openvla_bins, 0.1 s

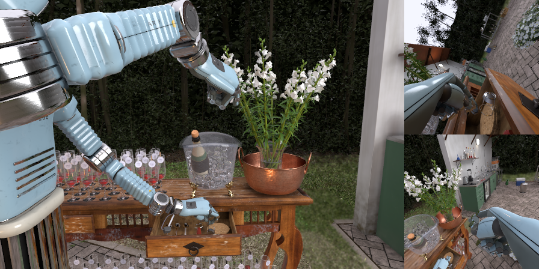R 25 -84 657, -38 57 72, 91 11 39, 0, tips 35 119 86, 32 167 127, 6 62 69, -10 58 62, -22 57 57. L 35 364 1081, 24 73 64, -96 28 5, 0, tips 17 -81 126, 19 -92 127, 6 -75 73, -10 -65 58, -22 -63 51. Camera 1342, -2 -98 -18

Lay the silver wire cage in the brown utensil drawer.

128 128 128 128 128 128 0 128 128 128 128 128 128 128 128 128 128 128 128 128 128 128 129 133 129 128 128 128 0 128 128 128 128 128 128 128 128 128 128 128 128 128 128 128
